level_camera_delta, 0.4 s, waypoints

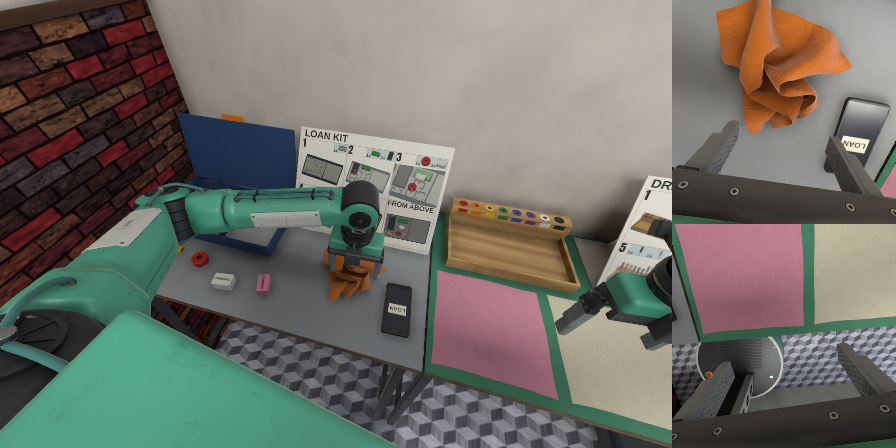R 410 425 174, 0 100 1, 98 0 -19, 110. L 42 564 384, -1 100 0, 97 1 -23, 92. Base. Head 24 46. Camera 658, 0 73 69, 100 0 0

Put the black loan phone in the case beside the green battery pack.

R501500500 L597516420500498500500 B500500500
